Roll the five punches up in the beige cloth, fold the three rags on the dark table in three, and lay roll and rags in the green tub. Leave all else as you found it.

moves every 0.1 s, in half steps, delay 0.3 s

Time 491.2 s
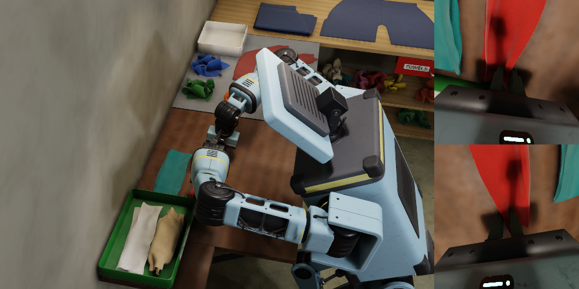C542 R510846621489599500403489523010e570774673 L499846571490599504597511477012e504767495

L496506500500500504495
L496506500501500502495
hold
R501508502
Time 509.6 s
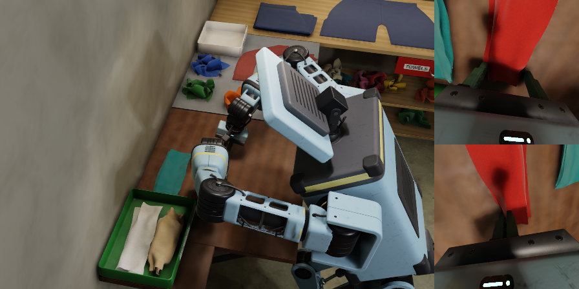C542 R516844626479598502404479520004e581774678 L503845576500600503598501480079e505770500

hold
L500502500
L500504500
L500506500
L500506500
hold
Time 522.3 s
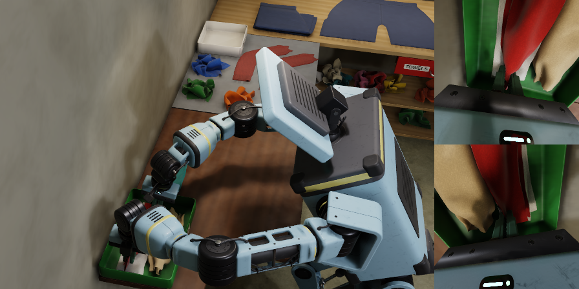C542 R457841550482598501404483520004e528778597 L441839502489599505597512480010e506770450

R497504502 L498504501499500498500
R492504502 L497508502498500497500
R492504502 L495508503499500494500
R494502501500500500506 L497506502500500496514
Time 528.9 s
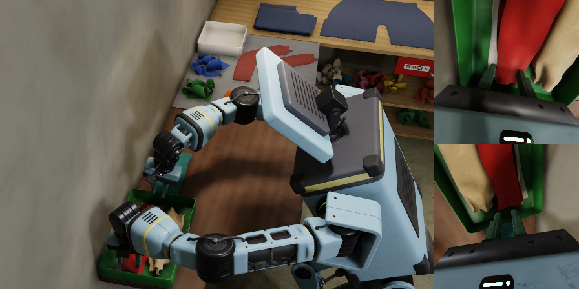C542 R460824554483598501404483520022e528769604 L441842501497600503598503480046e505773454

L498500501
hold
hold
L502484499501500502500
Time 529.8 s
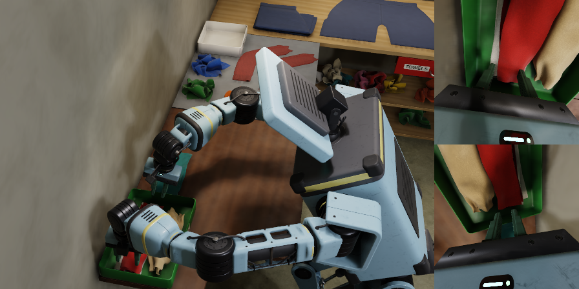C542 R460824554483598501404483520022e528769604 L440838501496600504598505480049e505771454

L514466504502500503500
L512476505
L508488502
L503496501500500500500
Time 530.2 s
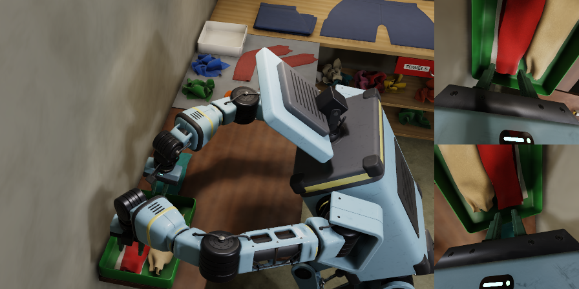C542 R460824554483598501404483520022e528769604 L444827502492600505598509480049e507764449

hold
hold
R507498519 L505498520
R513494541 L513496541
R515492565499500498500e509486567 L519494565
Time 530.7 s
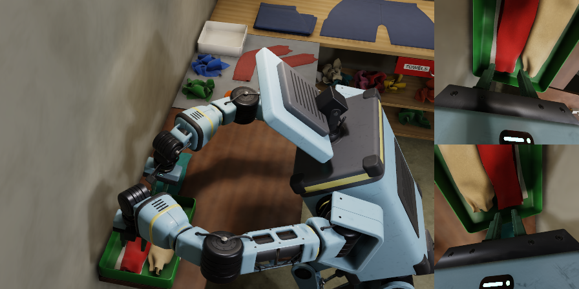C542 R460824554483598501404483520022e528769604 L446824503491599506597510480049e508762447

R519492577498500497503 L523492579
R522490582498500497500 L526490584499500498500
R522490582498500497504 L526492584
R522490582500500496500 L526492584501500497500
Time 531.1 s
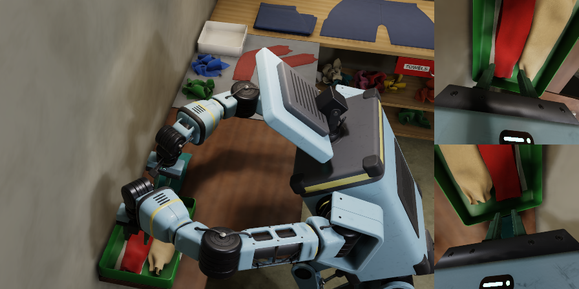C542 R462823564483599501404483520022e530767617 L449823513491599505597510480049e506761454

R522492582499500494506 L526492584501500497497
R524492581 L527492582
R524494581500500496500 L528494583e496492565
R524498581499500494500 L528496583501500497500e500492567
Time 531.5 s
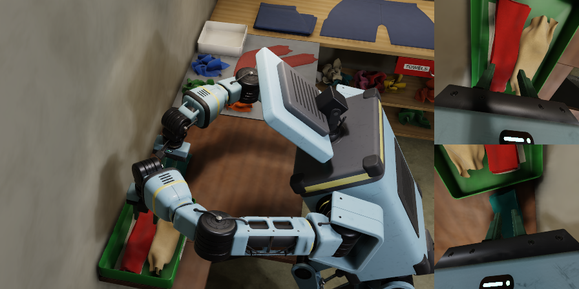C542 R467821580485599500403486521022e533766630 L454821529492600505598509480049e504761464

R524500581499500494503 L529498585
R523504579497500495500 L530504582
R524512576499500494503 L530512582501500497497
R525520574499500494500e534504543 L528518579
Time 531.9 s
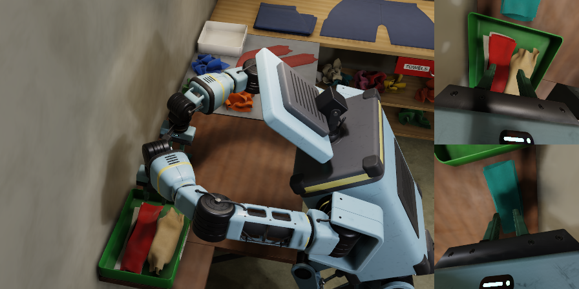C542 R472820597489599499403489521028e540766644 L460820547494600505598507480046e503759478

R523532568499500494503 L527530574
R520550558 L526550564500500500500
R515566542 L521564548
R510568524 L512566528
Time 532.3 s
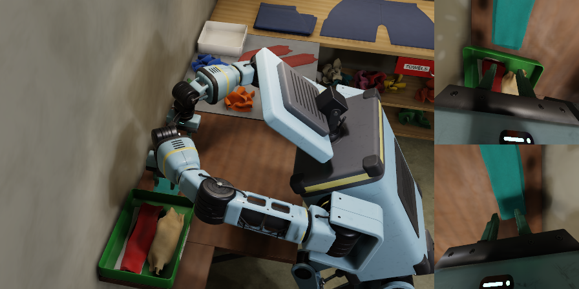C542 R477822614493600497402494521034e547767654 L466822565496600505598505480043e504761493

R503560510500500500503 L504560511500500500497
R500548500 L502550503
R499534498 L502536499
R499518498 L500518500
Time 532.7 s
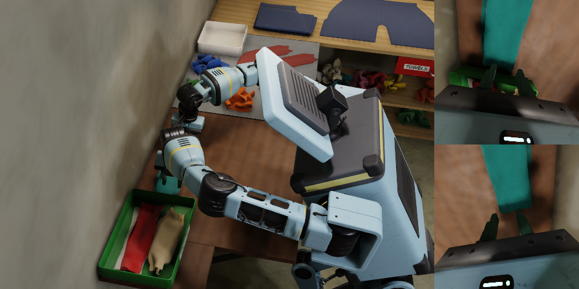C542 R480835624495600497402495521037e552773660 L471834575496600505598505480043e506768503

hold
L500500500
hold
hold
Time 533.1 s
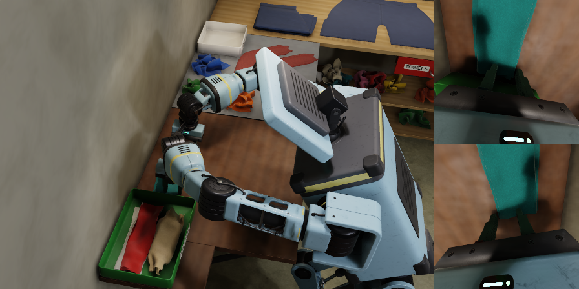C542 R480843624495600497402495521040e552777659 L471842576496600505598505480040e506773504

hold
R503510501500500504500 L502508499502502503500
R504518500501500506500 L503518498501502506500
R504516500
L500504500
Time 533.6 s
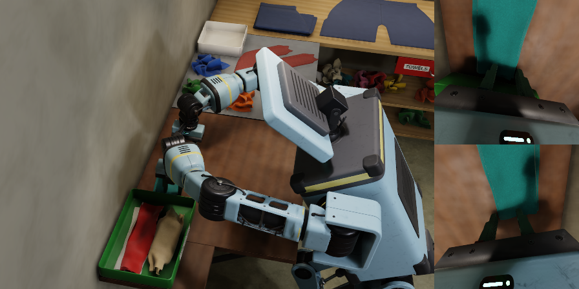C542 R481843623493600497402494520040e552777660 L471843576495600506598506479040e506773503

hold
hold
hold
R500502500 L500504500
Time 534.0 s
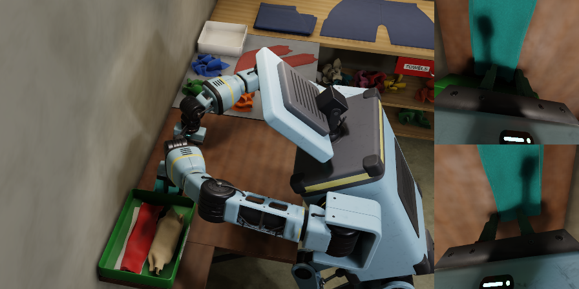C542 R481845623492600497402493520040e553778660 L471844575493600506598508479040e505773503

R500506500 L500506500
R500508500 L500506500
R500508500 L500506500
R499506498 L500508500
R499508498 L498508501
hold
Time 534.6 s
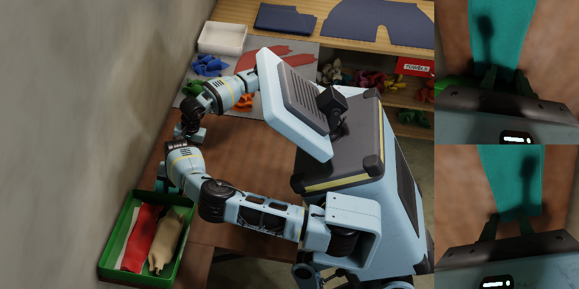C542 R481846623492600497402493521040e553779660 L471845575493600506598508479040e505774503

hold
R499508498500500500496 L498510501503500501496
R497508499 L498508501
R494508501499500503495 L494508501501500502496
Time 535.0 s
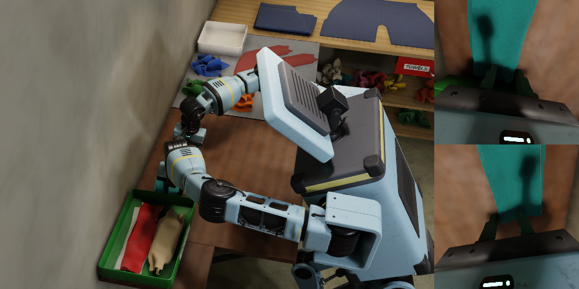C542 R481846623492600498402493520040e553779660 L471845575493600505598508479040e506774503

L492508502
R494508501499500503496 L492508502499500503495
R492506502 L492506502
R492506502500500504495 L494506501502498503496
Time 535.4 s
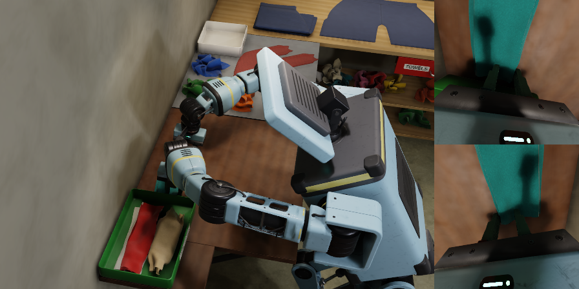C542 R481846623492600498402492520032e553779660 L471845575493600506597508479033e505774503

R492508502 L492508502
R494508501502500503496 L494508501502500503495
R494508501500500504500 L492508502500500504500
R494506501500500504500 L493506500500500504500
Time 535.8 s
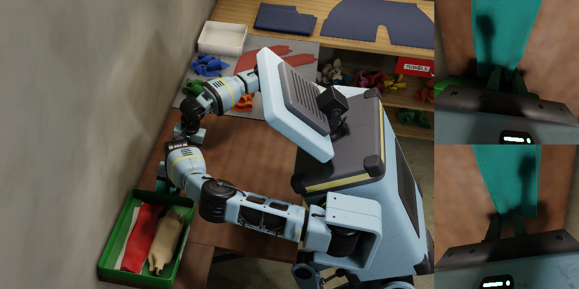C542 R480846623490599498403490520024e553779660 L471845576492599506597510480025e505774503

hold
hold
hold
R495508503501500502495 L493508500501500502495
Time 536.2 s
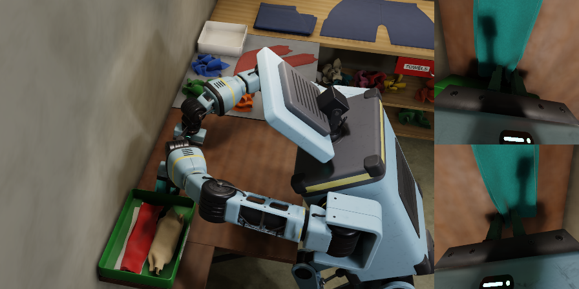C542 R480846623488599498403488520021e553779661 L470845576489599507597512480020e505774503

R494506501500500504500 L491506501502500503500
R494506501501500506496 L491506501501500506496
R494506501501500506500 L494506501501500506500
R495506503500500504495 L496506500501500506497
L493506500
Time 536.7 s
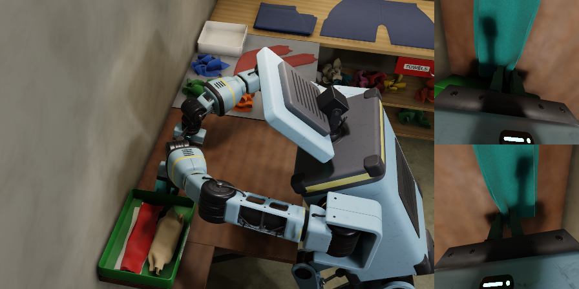C542 R480846623486599499403487520013e554779661 L470845576488599508597513480012e505774502

R494506501 L493506500500500500497
R494506501501500502500
hold
R495506503501500502490
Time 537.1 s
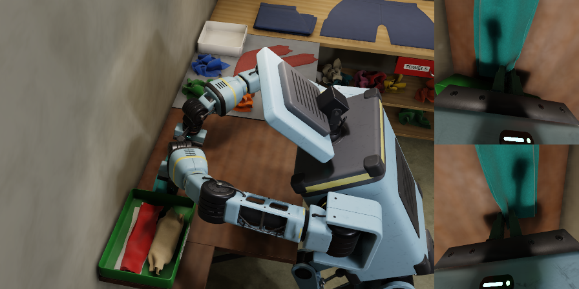C542 R479846623484599499403485520012e554779661 L469845576485598508596517480007e505773502

R495504503
R497504502498500501497 L497506499
R497506502498500501495
R498506501500500500495
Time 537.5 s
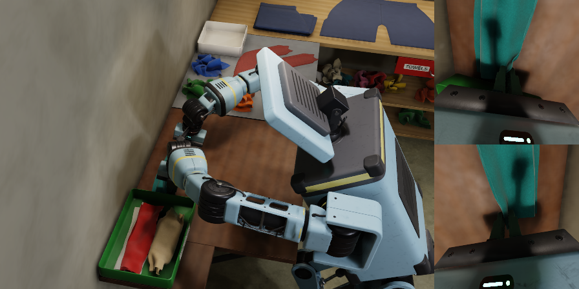C542 R479846624484599499403484520010e554779661 L469845576485599508597516480007e505773502

R498506501501500502495
R497506502500500500495
hold
hold
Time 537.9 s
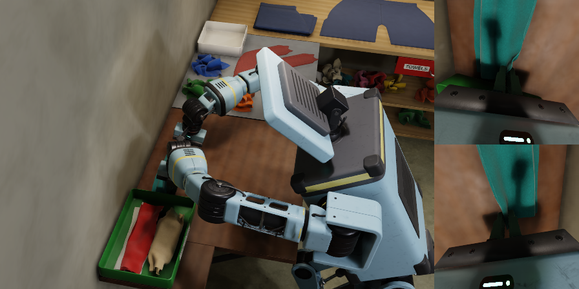C542 R479846624483599499403484520010e554779661 L469845576485599508597516480007e505773502

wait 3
L497508499
hold
R498504501
hold
R498506501 L499506498
hold
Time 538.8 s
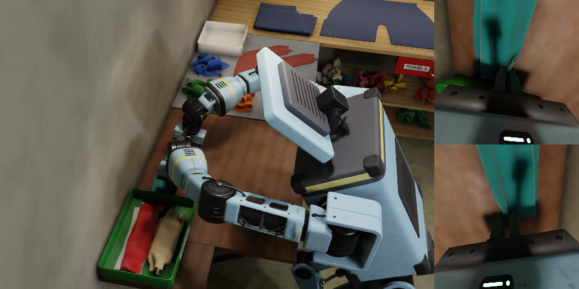C542 R479846624483599499403484520010e554779661 L469845576485599508597516480007e505773502

hold
hold
hold
hold
L497508499
hold
hold
L499506498
hold
hold
hold
hold
R498504501
hold
R498506501
hold
L497508499
hold
L499506498
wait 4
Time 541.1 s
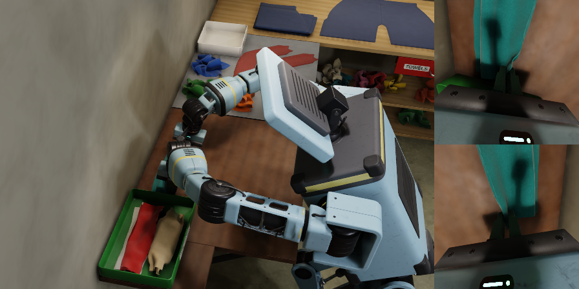C542 R479846624483599499403484520010e554779661 L469845576485598508596517480007e505773502

hold
R498504501
L497508499
R498506501
L499506498
hold
hold
hold
L499508498
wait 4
L499506498
R498504501
hold
R498506501
hold
L497508499
hold
hold
R497494502501500502500 L497496499499500503500
R495480503502500503500 L496482500
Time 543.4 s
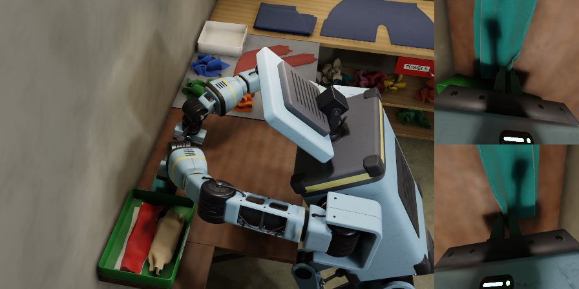C542 R479846624483599499403484520010e554779661 L469845576485598508596517480007e505773502

R495462503501500506500 L495466499500500504500
R496452500501500506500 L496452500501500506495
R496446500501500506500 L497446502501498506500
R496446500501500506500 L495448503501498506500
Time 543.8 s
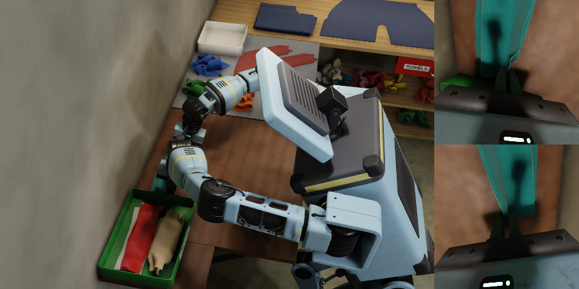C542 R478845624482598499404483520010e554778662 L468843576484598508596518480005e505772501

R495448503501500506500 L494448501501500506500
R497450502501500506500 L494450501501500506500
R497456502 L496454500501500506500
R497462502500500504500 L497462502
